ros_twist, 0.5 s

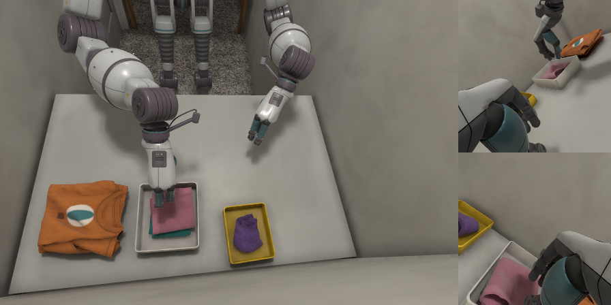R 828 -101 124, 15 -6 -99, 99 -6 16, 24, tips 21 36 153, 30 80 155, 6 80 154. L 656 203 109, 22 -13 -97, -81 52 -26, 29, tips 22 -33 153, 30 -83 154, 6 -83 154. Base. Camera 1035 -42 822, -40 18 -90, 14 98 13

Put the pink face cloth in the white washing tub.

right_twist: {linear: {x: 0.012, y: -0.044, z: 0.032}, angular: {x: -0.09, y: 0.04, z: -0.02}}
right_gripper: {position: 0.025}
right_thumb: {thumb_x: 0.000, thumb_y: 0.000, thumb_z: 0.000}
right_index: {index_x: 0.000, index_y: 0.000, index_z: 0.000}
right_middle: {middle_x: 0.000, middle_y: 0.000, middle_z: 0.000}
left_twist: {linear: {x: 0.000, y: 0.000, z: 0.000}, angular: {x: 0.00, y: 0.00, z: 0.00}}
left_gripper: {position: 0.029}
left_thumb: {thumb_x: 0.000, thumb_y: 0.000, thumb_z: 0.000}
left_index: {index_x: 0.000, index_y: 0.000, index_z: 0.000}
left_middle: {middle_x: 0.000, middle_y: 0.000, middle_z: 0.000}
cmd_vel: {linear: {x: 0.000, y: 0.000}, angular: {z: 0.000}}
